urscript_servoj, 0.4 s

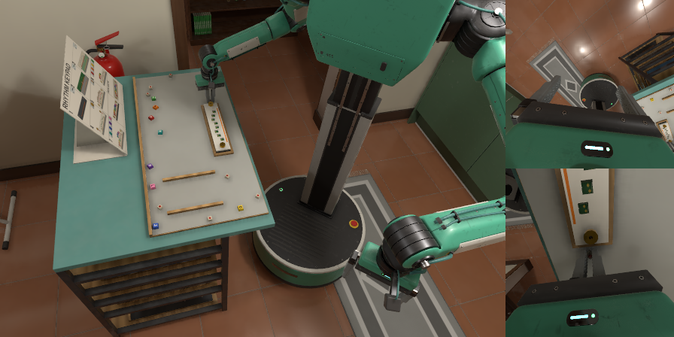R joints -49 7 44 104 -142 71 90, 43 -567 34, 0 0 -100, 75 -67 0, 10. L joints 57 41 -61 93 66 -95 44, 630 245 303, 0 0 -100, 0 -100 0, 110. Torso joints 888. Base. Camera 1039 115 1063, -57 -26 -78, -48 87 6
servoj([-0.8508, 0.1271, 0.7688, 1.8144, -2.4812, 1.2388, 1.5626]) # right
rq_move(231) # right
servoj([0.9903, 0.7191, -1.0705, 1.6168, 1.1451, -1.6639, 0.7645]) # left
rq_move(0) # left
set_torso([0.888])
set_base([0.000, 0.000, 0.0000])

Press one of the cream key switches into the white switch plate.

servoj([-0.8517, 0.1270, 0.7684, 1.8141, -2.4811, 1.2392, 1.5629]) # right
rq_move(254) # right
set_base([0.000, 0.000, 0.0001])
